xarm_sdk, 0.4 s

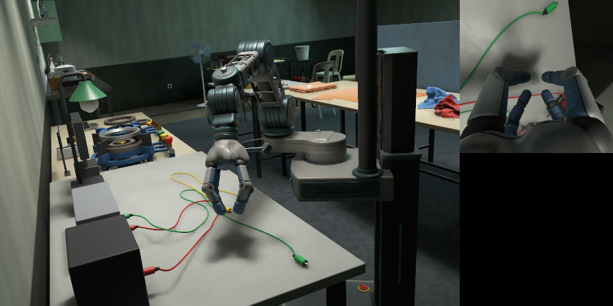R 285 523 103, -6 47 -88, 61 72 33, 37, tips 0 -28 157, 28 0 157, 0 28 158, -28 0 157. Base. Camera 61 1387 502, 23 -93 -29, -97 -21 -10
arm.set_servo_cartesian([284.8, 522.9, 102.5, 159.2, -19.4, 146.5])
arm.set_gripper_position(196)
arm.move_thumb(0.0, -28.0, 157.4)
arm.move_index(27.6, 0.0, 157.2)
arm.move_middle(0.0, 27.9, 157.6)
arm.move_ring(-28.0, 0.0, 157.3)
base.move(0.0, 0.0, 0.0)

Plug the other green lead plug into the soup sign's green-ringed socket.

arm.set_servo_cartesian([224.1, 545.1, 97.8, 155.2, -22.7, 165.6])
arm.set_gripper_position(197)
arm.move_thumb(0.0, -28.4, 157.2)
arm.move_index(28.0, 0.0, 157.4)
arm.move_middle(0.0, 28.0, 157.5)
arm.move_ring(-28.6, 0.0, 157.3)
